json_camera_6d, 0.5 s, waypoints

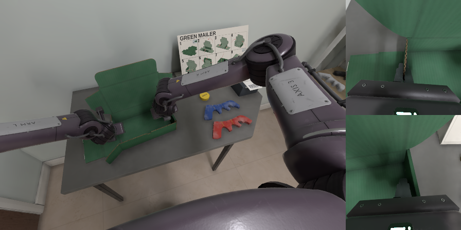R -43 -9 767, -7 11 99, 95 -31 10, 0. L -276 71 737, -16 5 99, 96 -24 16, 3. Base. Head -17 53. Camera 649, 0 -60 -80
{"right": {"position": [-0.043, -0.009, 0.767], "rotation": [-0.319, -0.944, 0.079, 0.945, -0.312, 0.098], "gripper": 0.000}, "left": {"position": [-0.276, 0.071, 0.737], "rotation": [-0.244, -0.970, 0.014, 0.957, -0.238, 0.164], "gripper": 0.003}, "base": [0.000, 0.000, 0.000], "head": [-0.301, 0.920]}

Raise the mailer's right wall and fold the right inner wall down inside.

{"right": {"position": [-0.054, -0.021, 0.740], "rotation": [-0.334, -0.929, 0.156, 0.933, -0.303, 0.192], "gripper": 0.033}, "left": {"position": [-0.284, 0.084, 0.747], "rotation": [-0.252, -0.967, 0.033, 0.952, -0.242, 0.187], "gripper": 0.000}, "base": [0.000, 0.000, 0.000], "head": [-0.301, 0.920]}
